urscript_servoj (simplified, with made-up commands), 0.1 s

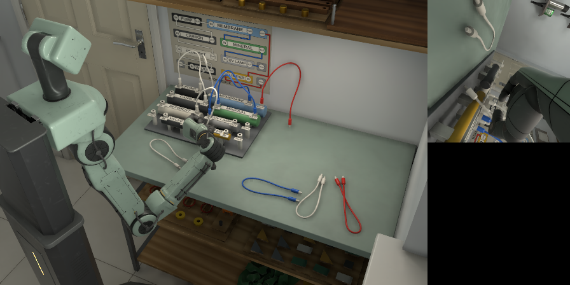R joints 16 8 116 72 -84 -133, 618 87 107, 89 35 -27, -36 93 3, 10, tips 22 36 128, 23 77 131, 8 52 89, -13 48 80. Torso joints 532. Base. Camera -414 -946 1249, 55 52 -65, 66 -75 -4
servoj([0.2730, 0.1344, 2.0194, 1.2597, -1.4710, -2.3188])
rq_move(233)
set_thumb([0.022, 0.036, 0.128])
set_index([0.023, 0.077, 0.131])
set_middle([0.008, 0.052, 0.089])
set_ring([-0.013, 0.048, 0.080])
set_torso([0.532])
set_base([0.000, 0.000, 0.0000])

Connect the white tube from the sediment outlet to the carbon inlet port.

servoj([0.2509, 0.1596, 1.9688, 1.2449, -1.4132, -2.2595])
rq_move(234)
set_base([0.000, 0.000, 0.0003])
